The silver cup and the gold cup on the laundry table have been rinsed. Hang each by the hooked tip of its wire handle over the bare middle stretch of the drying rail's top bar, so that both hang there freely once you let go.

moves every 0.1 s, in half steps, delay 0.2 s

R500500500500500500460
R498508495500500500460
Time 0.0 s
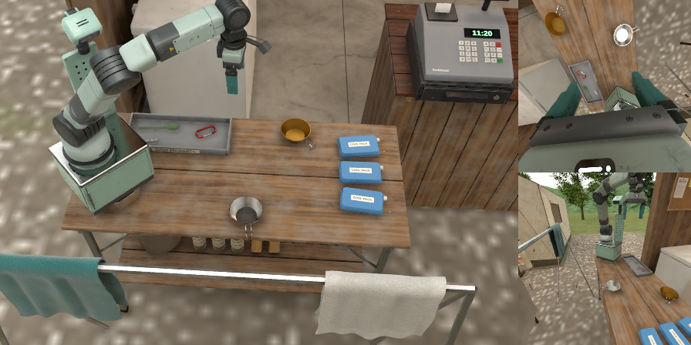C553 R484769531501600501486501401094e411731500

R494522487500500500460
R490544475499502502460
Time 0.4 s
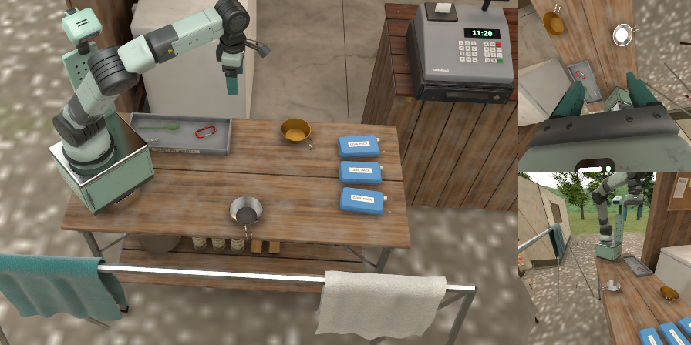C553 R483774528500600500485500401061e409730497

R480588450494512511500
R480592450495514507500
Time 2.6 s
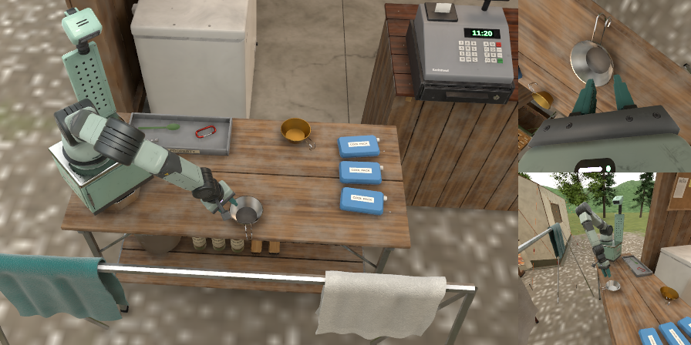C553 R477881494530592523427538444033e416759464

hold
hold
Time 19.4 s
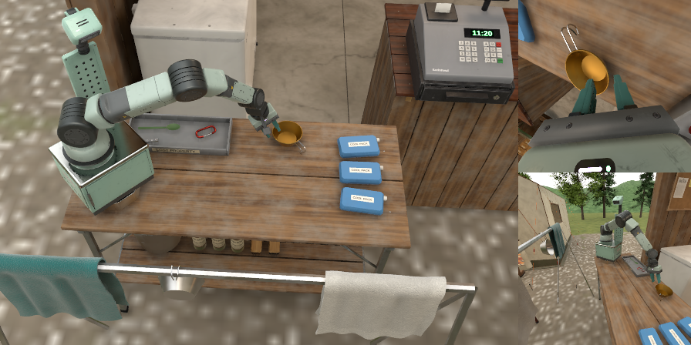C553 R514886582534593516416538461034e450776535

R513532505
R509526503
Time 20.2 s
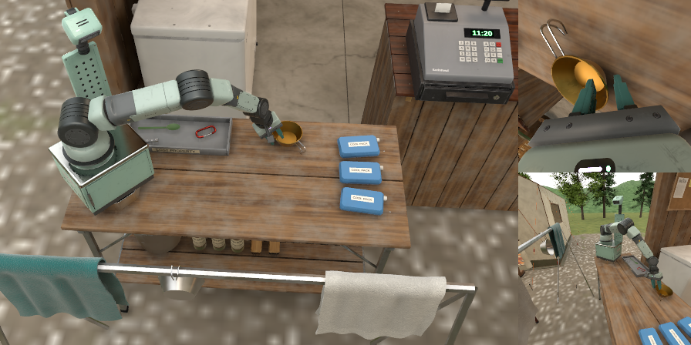C553 R517896583534593516416538461034e452785537

hold
hold
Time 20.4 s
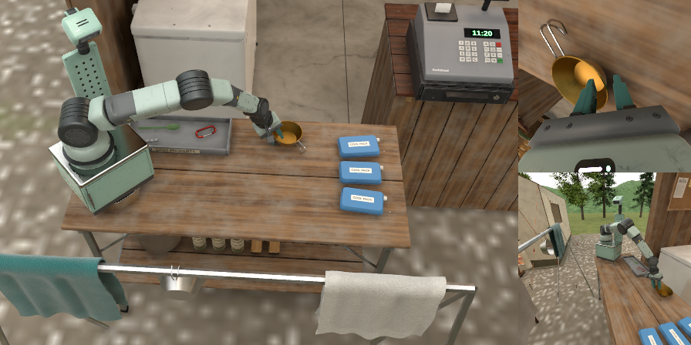C553 R517896583534593516416538461017e452785537

hold
hold
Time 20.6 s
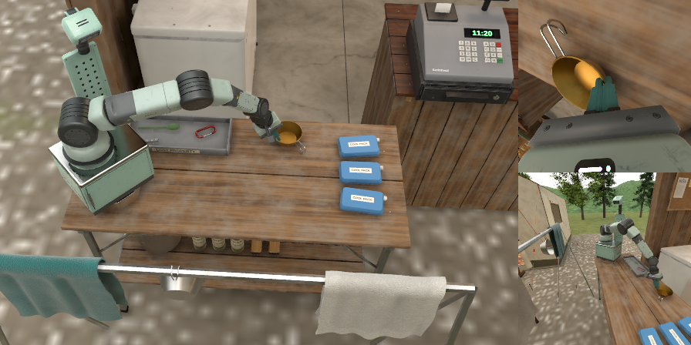C553 R517896583534593516416538461002e452785537

hold
R500486500
R500468500
R500444500
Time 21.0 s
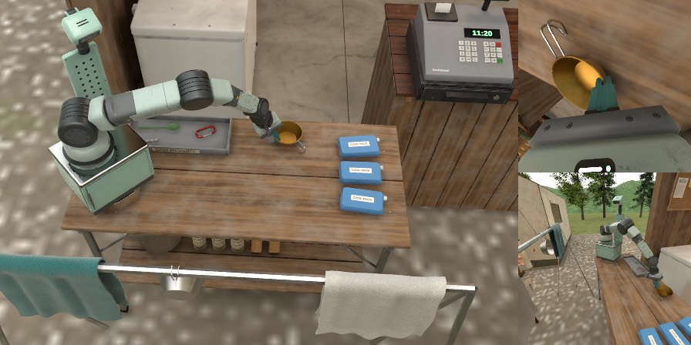C553 R517896583534593516416538461002e452784536

R500428500
R501410498
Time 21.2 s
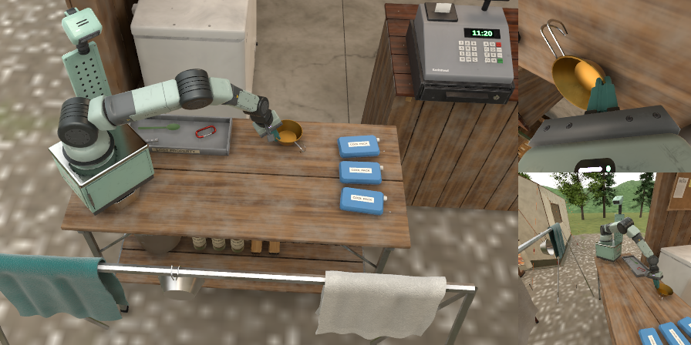C553 R517892583534593516416538461002e451780535

R498398493
R495398473498502499500
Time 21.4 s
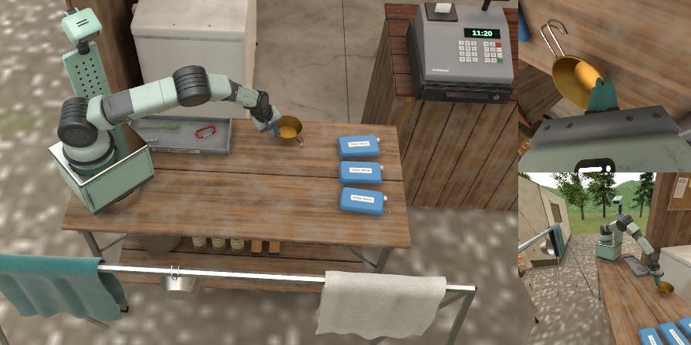C553 R517884583534593516416538461002e450774533

R491408448494502498500
R487422429491502497500
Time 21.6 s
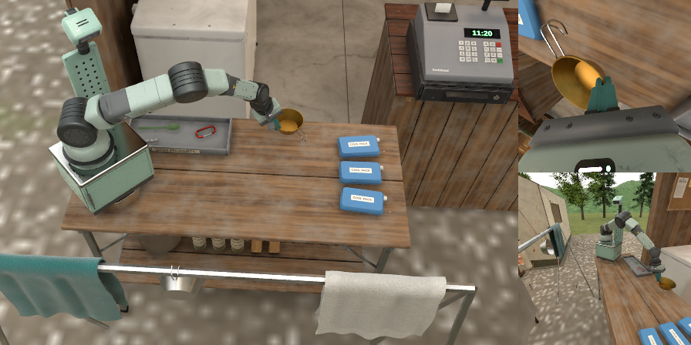C553 R517875583535592516416538461002e448771531

R484434415486504497500
R484440405482508496500
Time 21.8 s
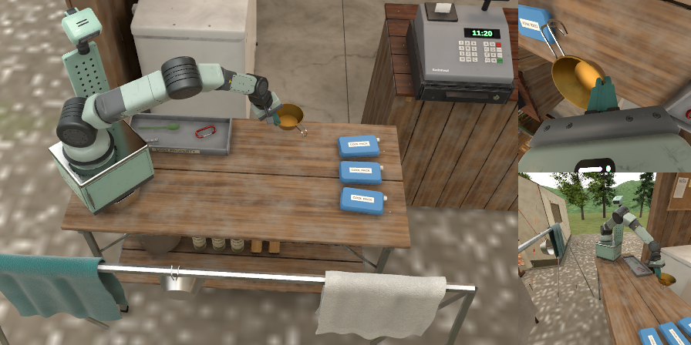C553 R516863576536592513416538461002e443759525

R484448398479510494500
R483452394473510492500
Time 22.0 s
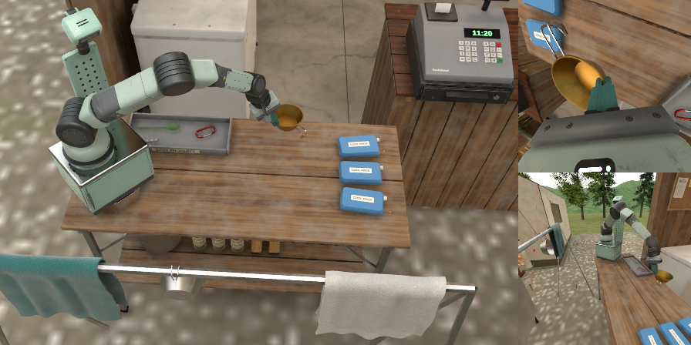C553 R514857567537593508416537460002e438752523

R482456391469510491500e458452499
R482456391467512490500e461456503
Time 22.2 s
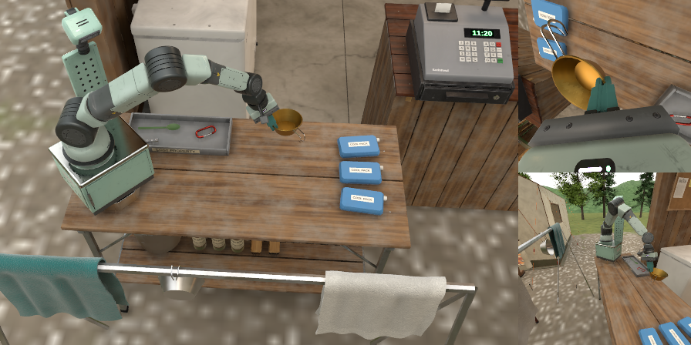C553 R513851556540592499415536460002e434746522

R484460392469512493500e464464506
R482460391469512493500
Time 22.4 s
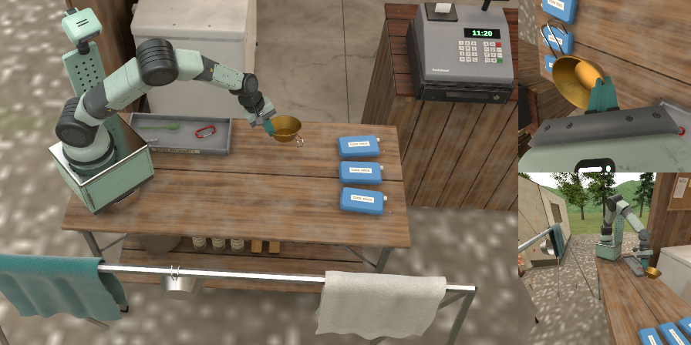C553 R511847544543590487415534460002e429742522

R482464391469512491500
R481464393469512491500
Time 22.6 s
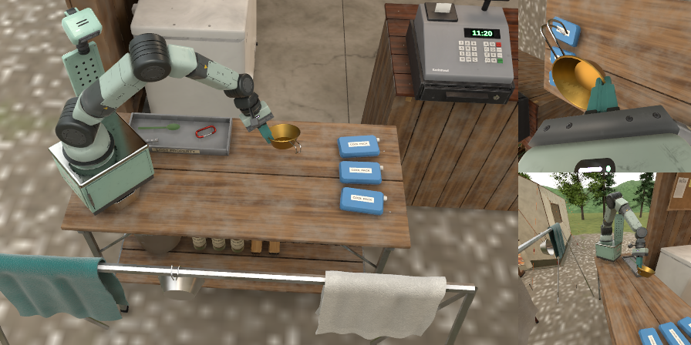C553 R509842533544586475414532460002e425738523

R480464391469512491500
R480464386469512491500
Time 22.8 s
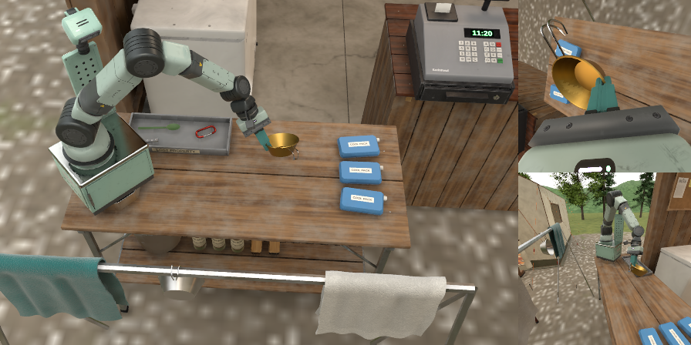C553 R507839521546581464414531460002e422735523

R480466386469512493500
R482466391469512493500
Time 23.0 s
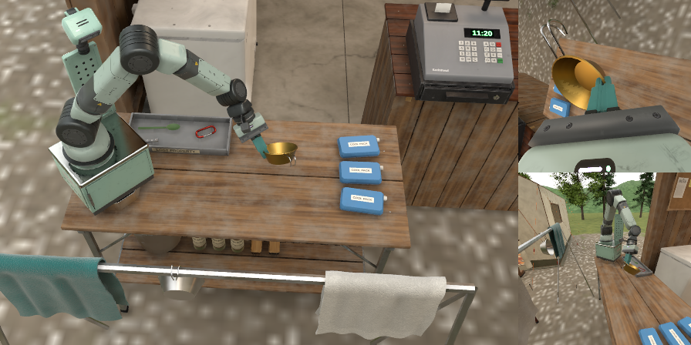C553 R505835510546575453413529460002e420734523

R481468393469512491500
R480468391469510491500
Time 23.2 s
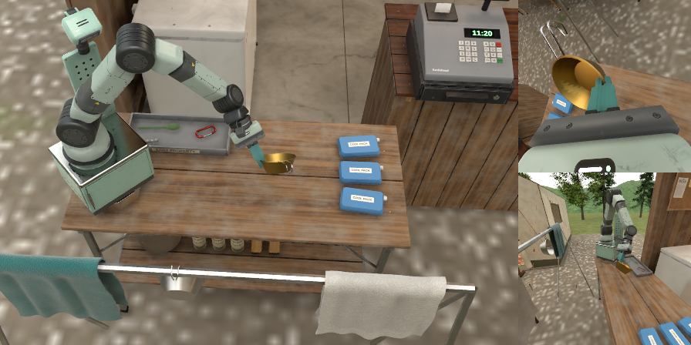C553 R503832500546570445412527461002e419733523

R477468387467510490500
R478468390469512491500
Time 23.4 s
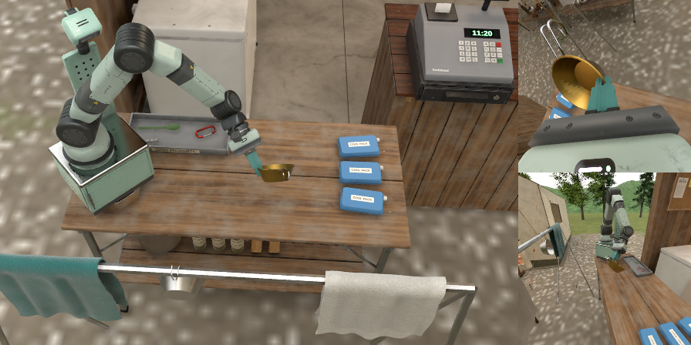C553 R502829489546562436411526461002e419733522

R478470390469512491500
R479470388469512491500
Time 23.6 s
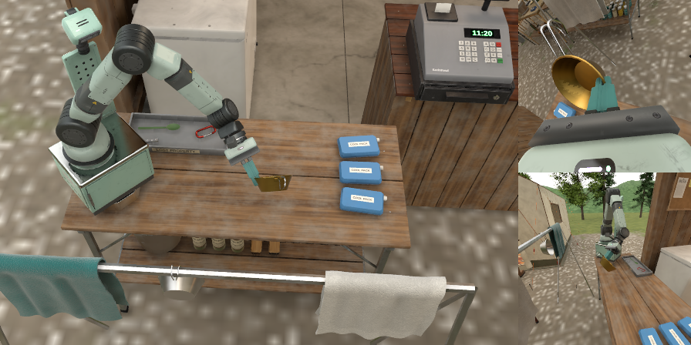C553 R499824475545550426411524462002e419733520

R478470390467512492500
R480468393469512491500
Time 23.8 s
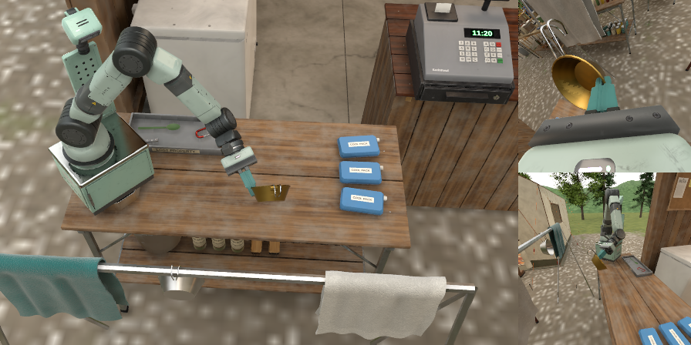C553 R497821463543540419410523463002e421735518

R481470395469512491500
R478470390471510492500
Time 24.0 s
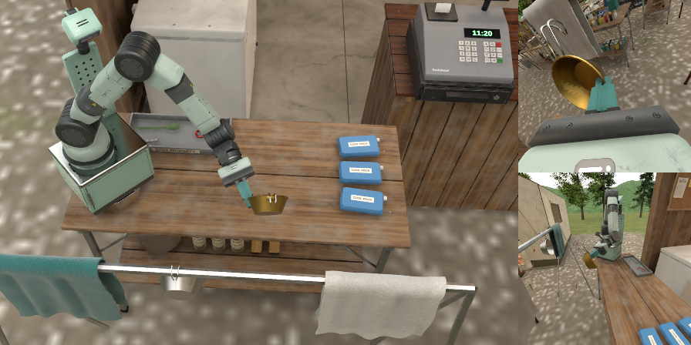C553 R494818452540530413409521465002e423737515

R479474394475508493500
R481474395479508494500
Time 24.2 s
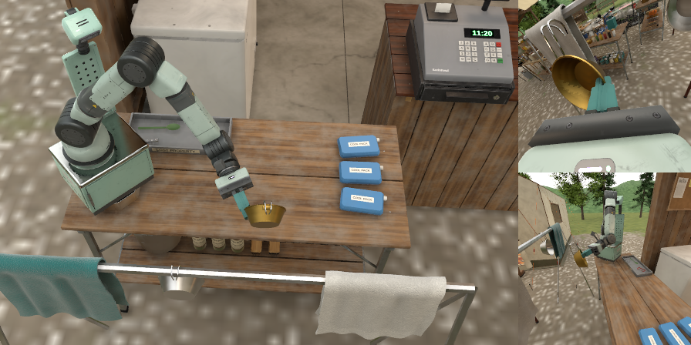C553 R492815440537518409408520466002e426739512

R482476398482506496500
R484478405489504496500
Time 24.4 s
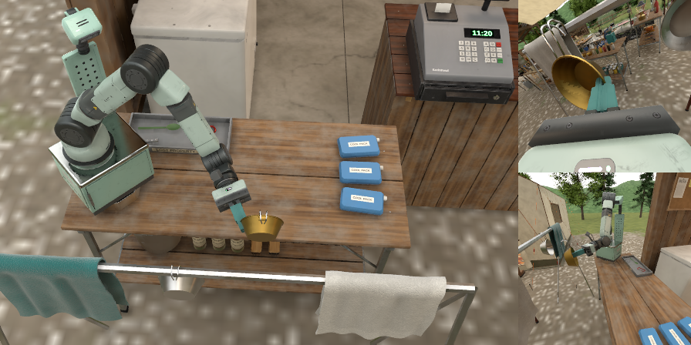C553 R490812429535510407408520467002e428742508

R486482421494502498500
R489484436496502499500
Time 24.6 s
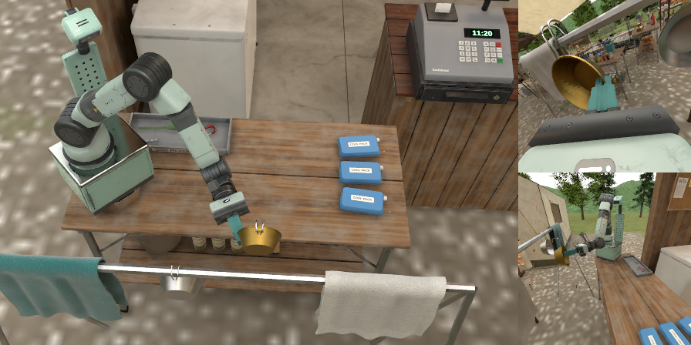C553 R488809418533504406407519468002e428744503

R492488450
R497492467
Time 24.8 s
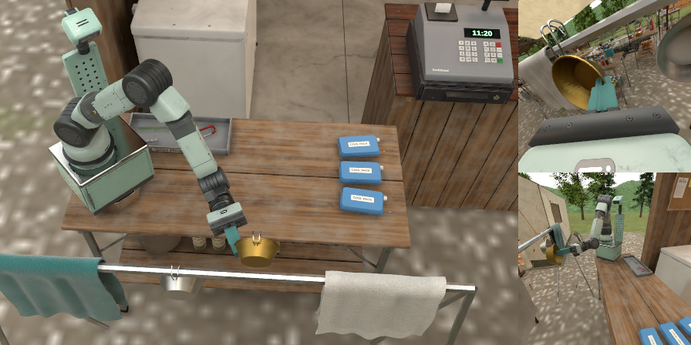C553 R488808411533502405407519468002e428745501

R497494480
hold
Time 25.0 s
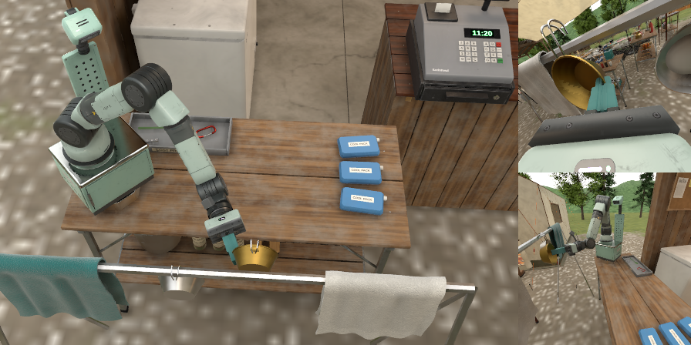C553 R487807405532501405407519469002e428745498

hold
R500500500
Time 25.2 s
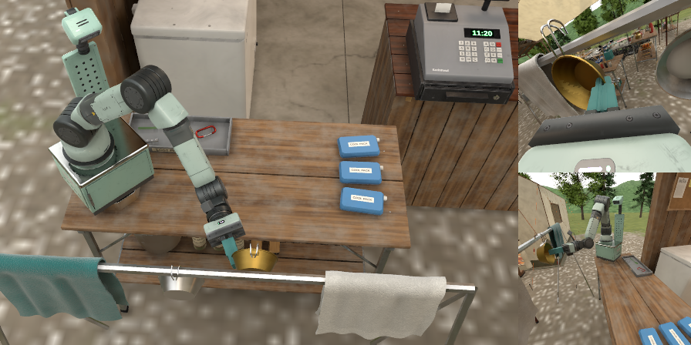C553 R486806403532501405407519469002e428745498

hold
R499500496
R500502483
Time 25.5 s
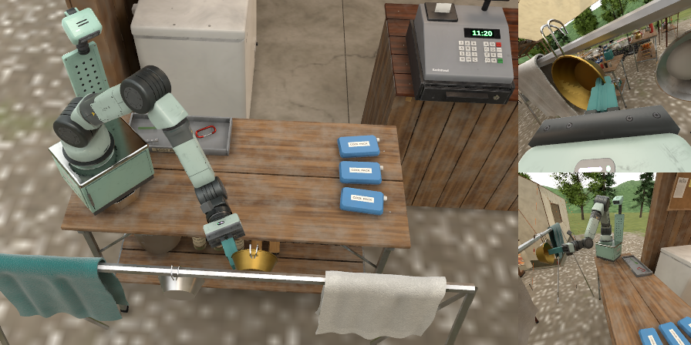C553 R486806403532501405407519469002e428745498

R499504468
R497504461
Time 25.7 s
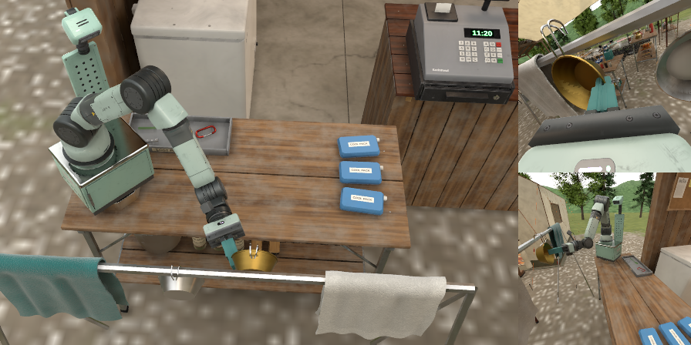C553 R486806403532501405407519469002e428746497

R497502463
R497506467
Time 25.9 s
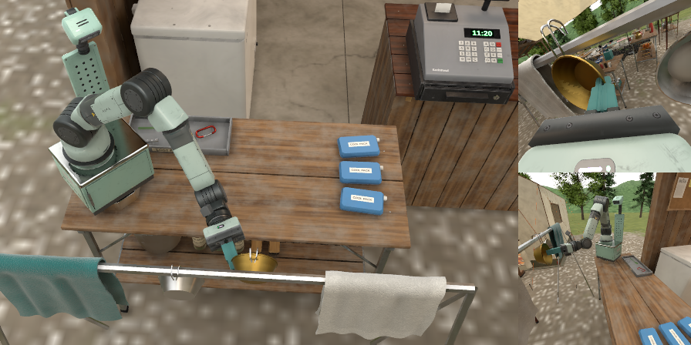C553 R486807399532501405407519469002e428747494

R498508471
R499514478
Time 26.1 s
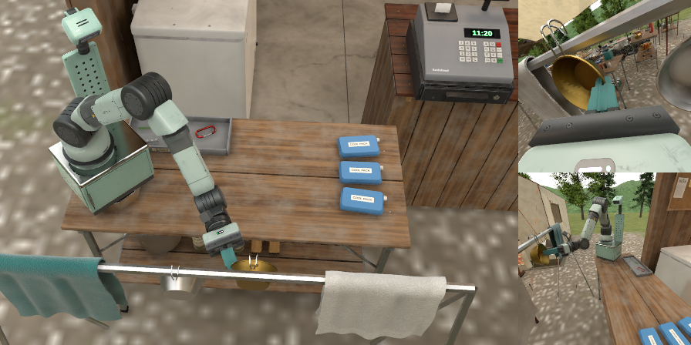C553 R486807395532501405407519469002e428749492

R500516483
R499518491
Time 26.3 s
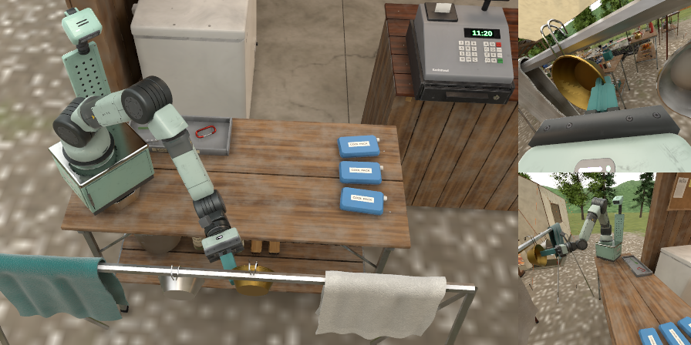C553 R486808392532501405407519469002e429750491

R499516496
R501516498
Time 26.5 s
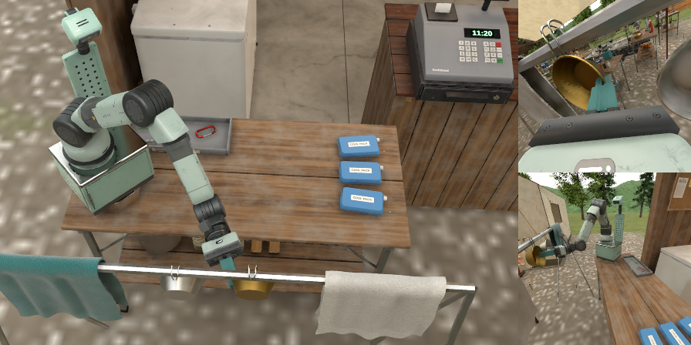C553 R486810390532501405407519469002e430752490

R501512498
R500506500
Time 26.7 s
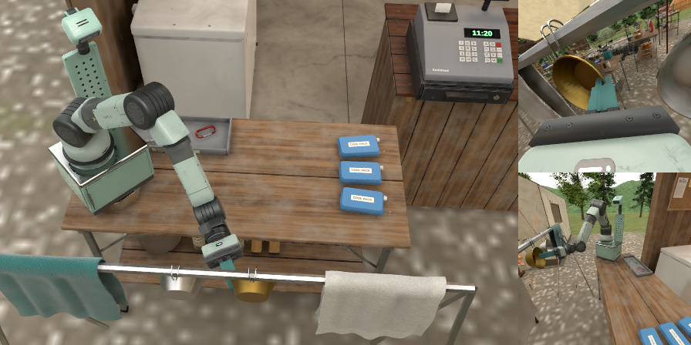C553 R485812390532501405407519469002e430753489

hold
hold
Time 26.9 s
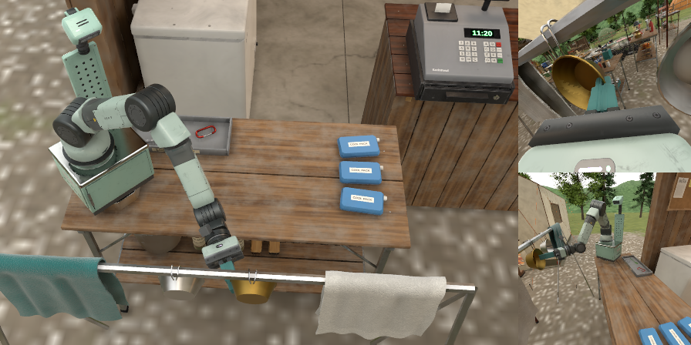C553 R486813390532501405407519469002e430753489

R500500500500498500532
hold
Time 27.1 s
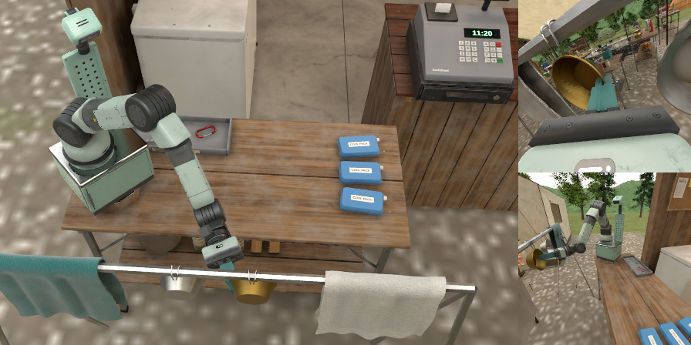C553 R486813390532501405407519469002e430753489

hold
hold
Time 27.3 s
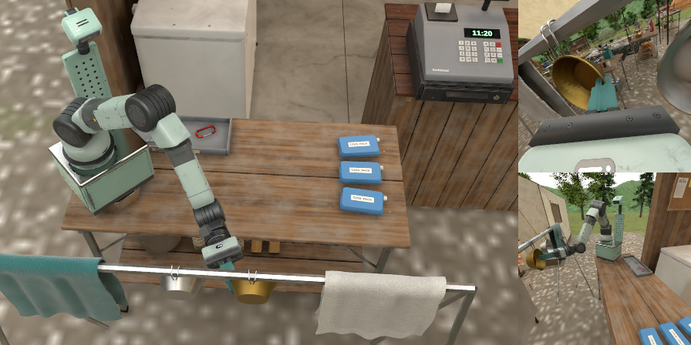C553 R486813390533501406407519468002e430753489

hold
hold
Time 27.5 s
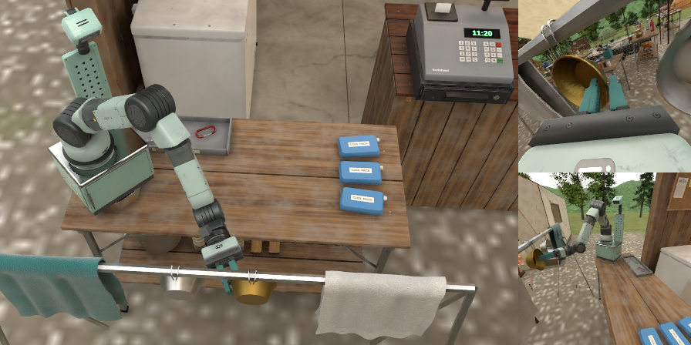C553 R486813390533501406407519468034e430753489

R497500509
R490500526
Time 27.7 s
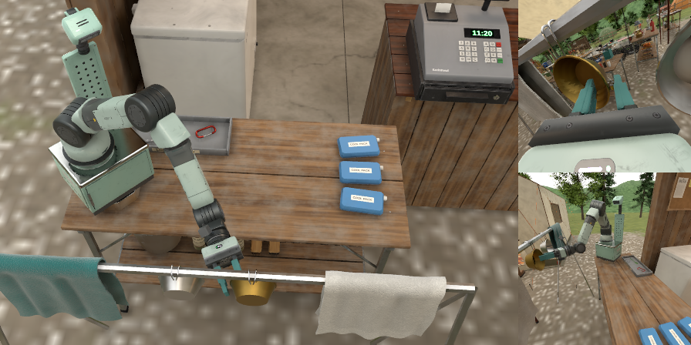C553 R486813390533501406407519468034e430753489

R485500548
R479498565
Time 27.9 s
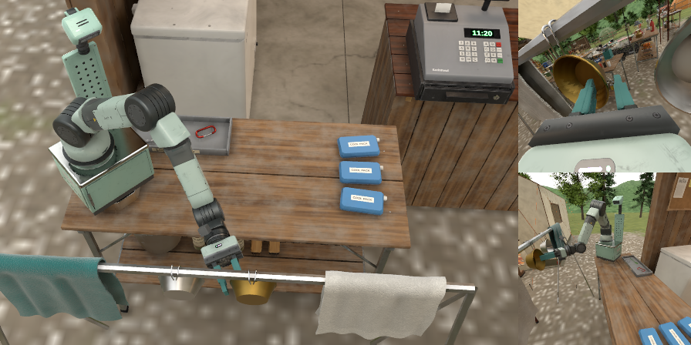C553 R485813392533501406407519468034e430752490

R475494580500502500540
R475486593500502500540
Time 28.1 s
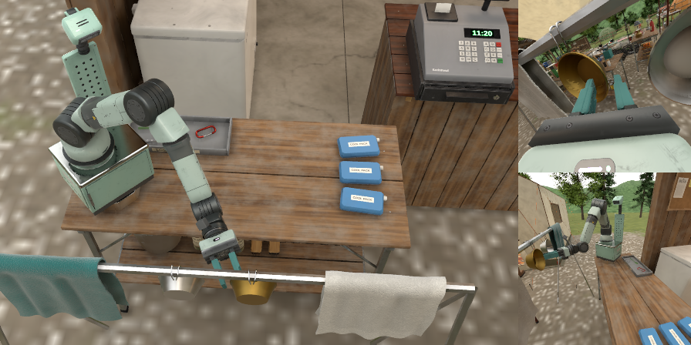C553 R482813399533501406407519468034e429749493

R476478600500500500540
R480470595500500500540
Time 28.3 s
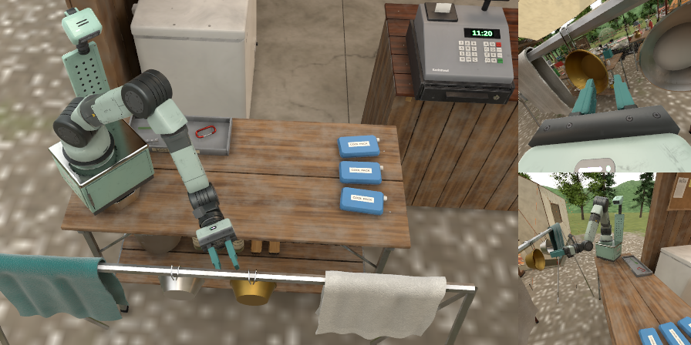C553 R480812409533501405407519468036e427745498

R486470580500500500539
R491476559
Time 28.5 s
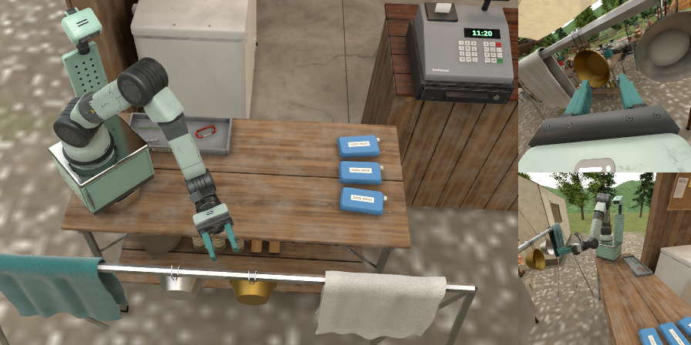C553 R478809419533501406407519468065e424740504

R496486535
R499492515
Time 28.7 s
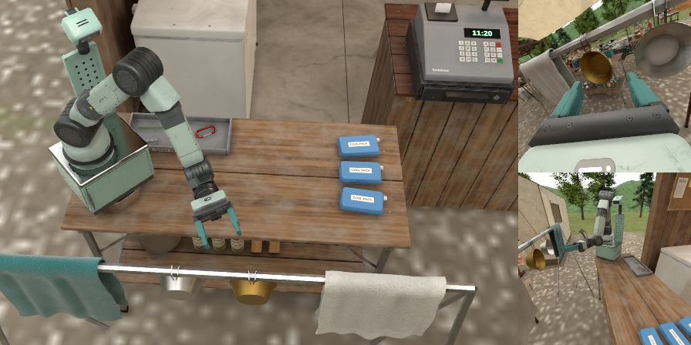C553 R476807424533501406407519468086e423738506

hold
R500500500
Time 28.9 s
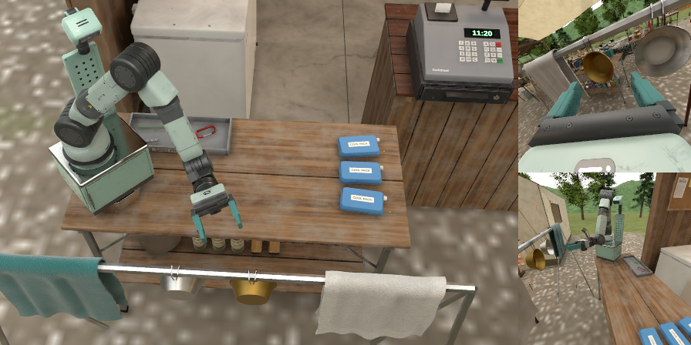C553 R476805427533501406407519468089e421736509

hold
hold
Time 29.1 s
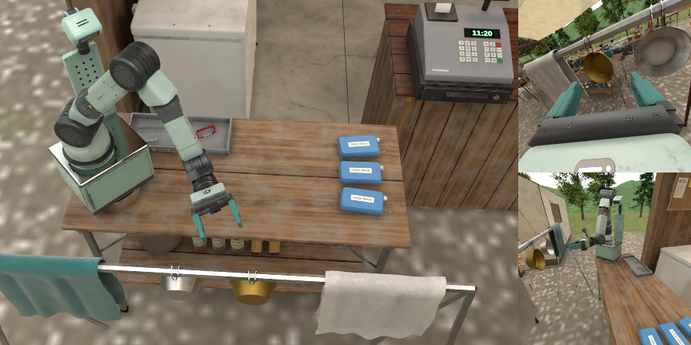C553 R476805427533501406407519468089e421736509

hold
hold
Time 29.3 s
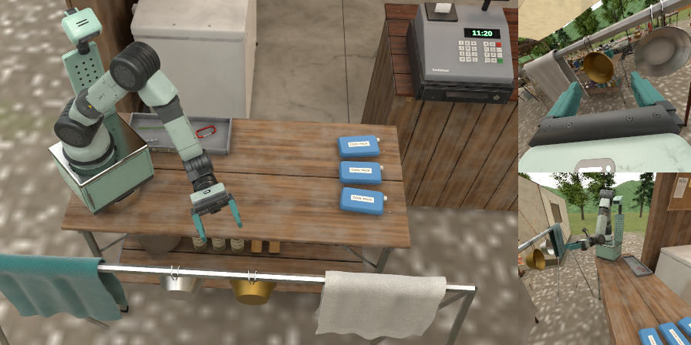C553 R476805427533501406407519468089e421736509

hold
hold
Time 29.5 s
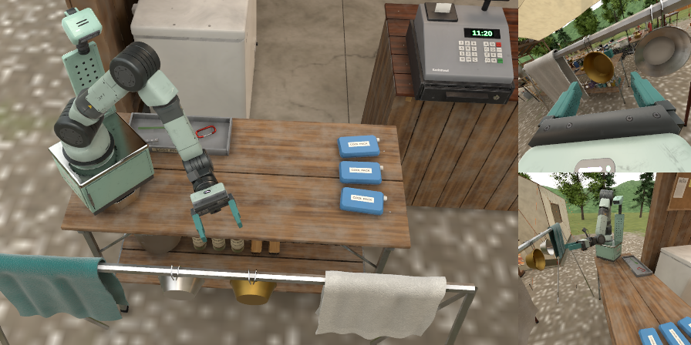C553 R476805427533501406407519468089e421736509

hold
hold
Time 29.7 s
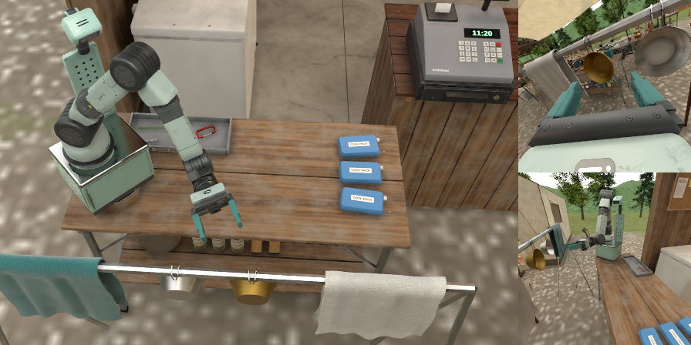C553 R476805427533501406407519468089e421736509

done
